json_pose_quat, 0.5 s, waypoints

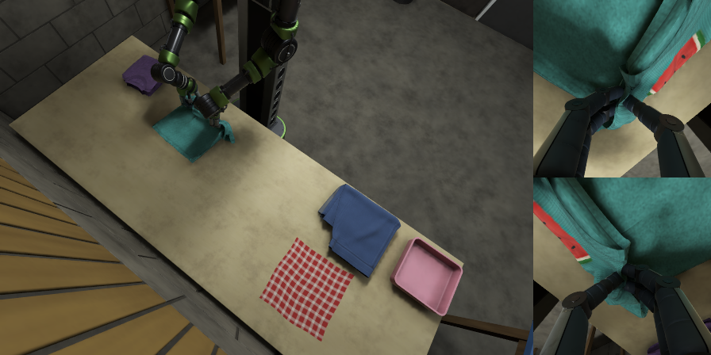R 333 -86 48, 0 0 -100, 86 -52 0, 0, tips 0 -7 146, 12 7 147, -12 6 147. L 336 74 48, 0 0 -100, -87 -49 0, 0, tips 0 9 146, 12 -7 148, -12 -6 147. Base. Camera 781 592 1113, -33 -15 -93, -60 79 8
{"right": {"position": [0.333, -0.086, 0.048], "rotation": [0.001, -0.871, -0.492, 0.000], "gripper": 0.000, "thumb": [0.000, -0.007, 0.146], "index": [0.012, 0.007, 0.147], "middle": [-0.012, 0.006, 0.147]}, "left": {"position": [0.336, 0.074, 0.048], "rotation": [0.001, -0.862, 0.507, 0.002], "gripper": 0.000, "thumb": [0.000, 0.009, 0.146], "index": [0.012, -0.007, 0.148], "middle": [-0.012, -0.006, 0.147]}, "base": [0.000, 0.000, 0.000]}

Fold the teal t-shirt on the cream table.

{"right": {"position": [0.330, -0.084, 0.047], "gripper": 0.022, "thumb": [0.000, -0.020, 0.146], "index": [0.012, 0.018, 0.147], "middle": [-0.012, 0.018, 0.147]}, "left": {"position": [0.333, 0.073, 0.048], "gripper": 0.022, "thumb": [0.000, 0.020, 0.145], "index": [0.012, -0.018, 0.147], "middle": [-0.012, -0.018, 0.147]}}
